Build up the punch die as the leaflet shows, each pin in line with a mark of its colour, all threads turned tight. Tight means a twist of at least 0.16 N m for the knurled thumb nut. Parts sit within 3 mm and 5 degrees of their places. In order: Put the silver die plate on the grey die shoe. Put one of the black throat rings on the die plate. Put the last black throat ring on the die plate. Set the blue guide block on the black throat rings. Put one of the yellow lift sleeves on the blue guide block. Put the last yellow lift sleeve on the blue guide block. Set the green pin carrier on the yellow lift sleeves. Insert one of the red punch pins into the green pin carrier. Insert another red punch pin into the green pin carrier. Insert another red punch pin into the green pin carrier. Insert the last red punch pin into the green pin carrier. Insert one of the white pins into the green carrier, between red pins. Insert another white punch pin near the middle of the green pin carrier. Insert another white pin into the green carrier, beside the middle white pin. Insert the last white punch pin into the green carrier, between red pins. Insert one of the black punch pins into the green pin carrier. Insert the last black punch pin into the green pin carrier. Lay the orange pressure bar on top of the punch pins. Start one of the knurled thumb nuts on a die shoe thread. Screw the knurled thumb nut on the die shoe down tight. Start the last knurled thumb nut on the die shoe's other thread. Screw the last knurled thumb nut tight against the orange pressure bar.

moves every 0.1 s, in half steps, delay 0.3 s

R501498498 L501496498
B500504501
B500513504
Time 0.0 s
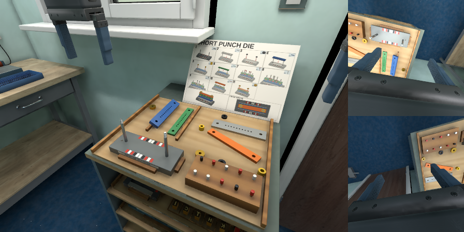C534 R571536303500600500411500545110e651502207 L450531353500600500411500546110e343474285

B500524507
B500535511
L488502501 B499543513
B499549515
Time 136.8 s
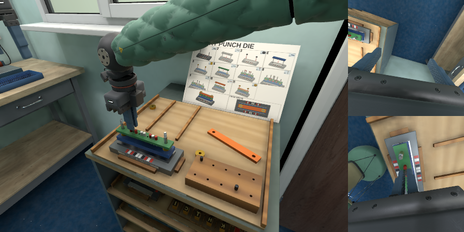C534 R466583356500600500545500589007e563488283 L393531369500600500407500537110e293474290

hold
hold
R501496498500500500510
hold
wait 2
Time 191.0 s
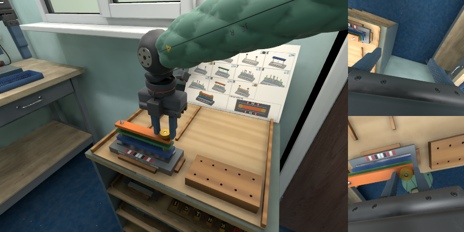C534 R492580343500600500594500466038e580482262 L392531369500600500407500537110e293474290

R501498498500396500500
R501498496500396500500e518546518
R501498498500398500500
R501498498500398500500e513544517
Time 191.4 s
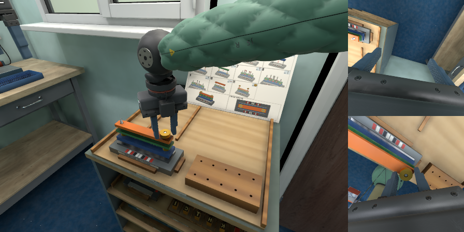C534 R492580343500600500590500543038e586492265 L393531369500600500407500537110e293474290

R501498498500396500500
R501498498500396500500e513542515
R501498498501398502500
R499498498501394502500e510540514
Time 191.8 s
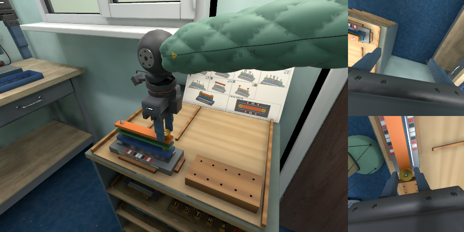C534 R492580343500600500533500594038e590501267 L393531369500600500407500537110e293474290

R501498496500394500500
R501498498500396500500
R499498498500398500500e504536515
R501498498500396500500
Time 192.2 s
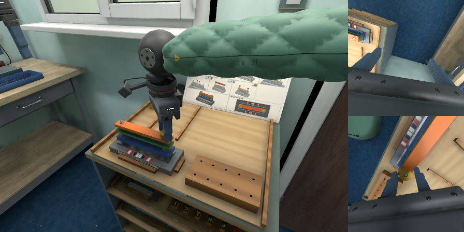C534 R492580343500600500457500590038e593509268 L393531369500600500407500537110e293474290

R501496498502396499500e503530512
R501498498502400499500
R501498498500414500500
R501498496500434500500e499524511
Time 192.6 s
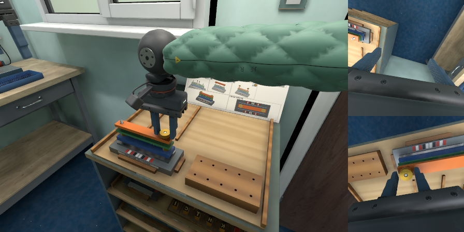C534 R492580343500600500405500532038e595516270 L393531369500600500407500537110e293474290

R501498498500464500500
hold
R499498498
hold
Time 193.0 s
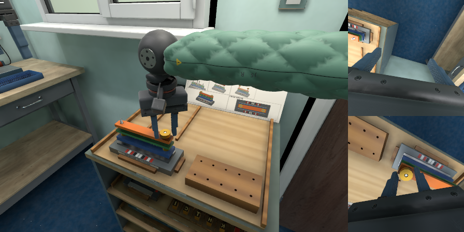C534 R492580343500600500403500475038e596521271 L393531369500600500407500537110e293474290

R501498498500500500478
hold
hold
hold
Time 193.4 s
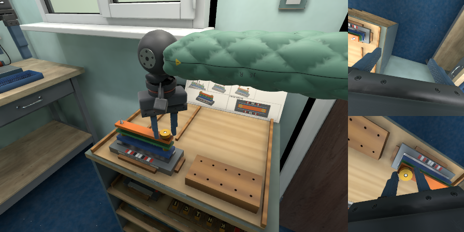C534 R492580343500600500404500473038e596521271 L393531369500600500407500537110e293474290

hold
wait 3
R501498498500530500500
R501498498500560500500e496488501
R501498498500582500500
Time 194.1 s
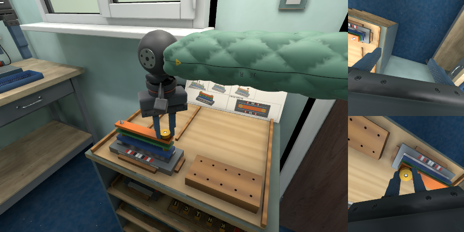C534 R492580343500600500404500473027e596521271 L393531369500600500407500537110e293474290

R501498498500596500500e492478500
R501498498500604500500
R501498498500606500500e489474499
R501498498500604500500
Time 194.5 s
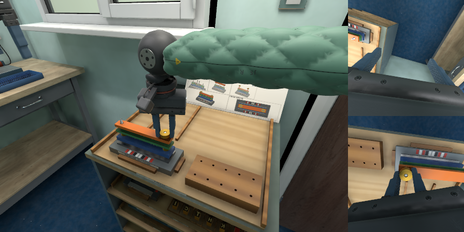C534 R492580343500600500402500521027e595519271 L393531369500600500407500537110e293474290

R501498498500602500500e487474499
R501496498500604500500
R499496498500602500500e485470500
R499496498500604500500
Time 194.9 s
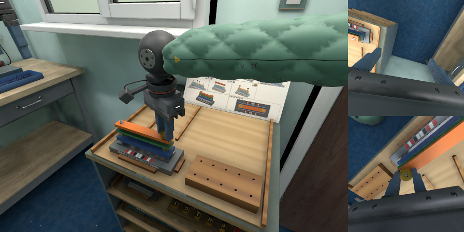C534 R492580343500600500446500584027e594512269 L393531369500600500407500537110e293474290

R499496498500606500500e483468499
R501496498500604500500
R501496498500602500500e481466499
R501496498500604500500
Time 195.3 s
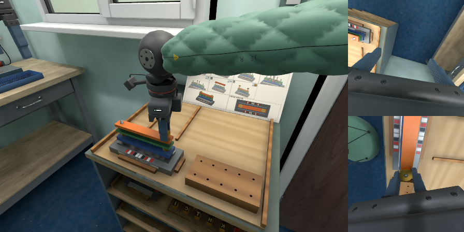C534 R492581343500600500523500597027e591504268 L393531369500600500407500537110e293474290

R499496498500604500500e477464500
R499496498500606500500
R499496498500604500500e472462497
R499496498500602500500
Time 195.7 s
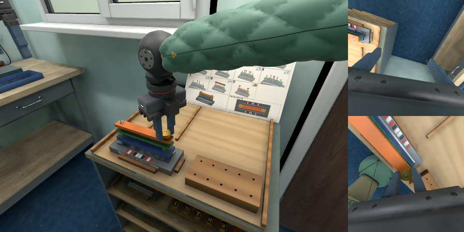C534 R492581343500600500585500553027e588496266 L393531369500600500407500537110e293474290

R501496498500604500500e468460499
R501496498500606500500
R499496498500604500500e462456498
R499496498501602502500
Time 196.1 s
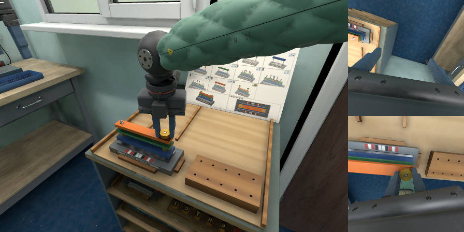C534 R492581343500600500597500477027e583487263 L393531369500600500407500537110e293474290

R499496498501604502500e455454496
R501496498500604500500
R501496498500600500500
R501496498500584500500
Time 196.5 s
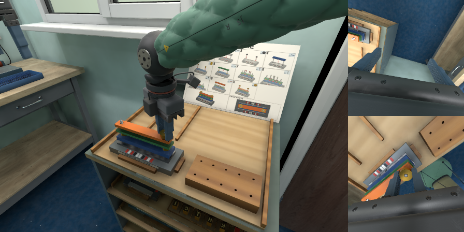C534 R492581343500600500552500414027e575476261 L393531369500600500407500537110e293474290

R501496498500568500500
R501496498500536500500
R501496498500512500511
hold
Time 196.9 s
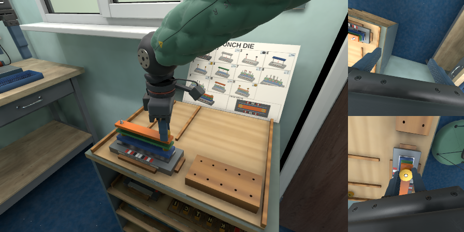C534 R492581343500600500485500401027e565465258 L392531369500600500407500537110e293474290

hold
hold
hold
hold
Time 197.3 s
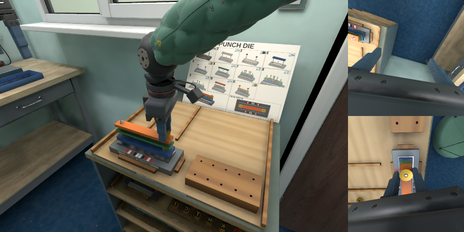C534 R492581343500600500474500403038e562463258 L393531369500600500407500537110e293474290

R501496498500472500500
R501496498500440500500e528536519
R501498498500418500500
R501498498500404500500
R501498498500398500500
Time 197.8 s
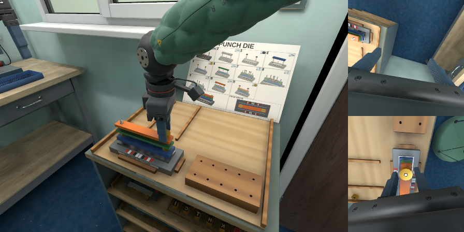C534 R492580343500600500489500401038e564464258 L392531369500600500407500537110e293474290

R499498498500396500500e540558524
R499498496501396502500
R499498496501398502500e533554520
R501498498500396500500
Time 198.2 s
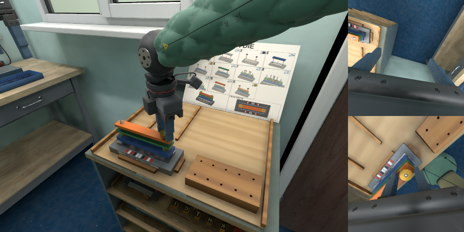C534 R492580343500600500559500419038e574475260 L393531369500600500407500537110e293474290

R501498498502398499500
R501498498502396501500e526554520
R501498498500396500500
R501498498500396500500e518548520
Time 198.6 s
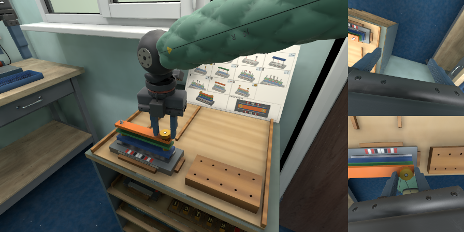C534 R492580343500600500599500484038e582485263 L393531369500600500407500537110e293474290

R501498498500398500500
R499498498500396500500e515546516
R501498498500396500500
R501498498500396500500e513542515
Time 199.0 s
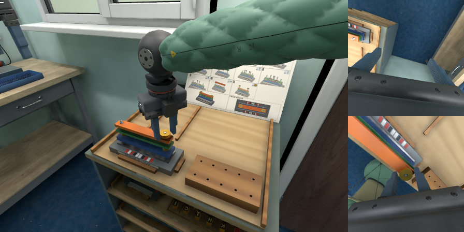C534 R492580343500600500581500559038e587495265 L393531369500600500407500537110e293474290

R501498498501398502500
R501498496500400500500e510538514
R501498496500396500500
R499496498500394500500e506538515
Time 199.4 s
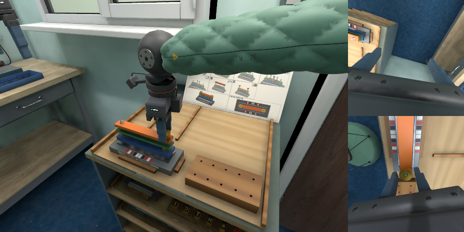C534 R492580343500600500515500599038e591504267 L393531369500600500407500537110e293474290

R499498498500394500500
R501498498500396500500e506536513
R501498498500398500500
R501498498500398500500e504534513
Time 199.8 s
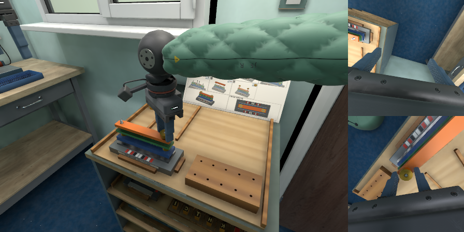C534 R492580343500600500440500580038e594511269 L393531369500600500407500537110e293474290

R501498498501400502500
R501498498500414500500e505528509
R501498498502434499500
R499498498500462500500
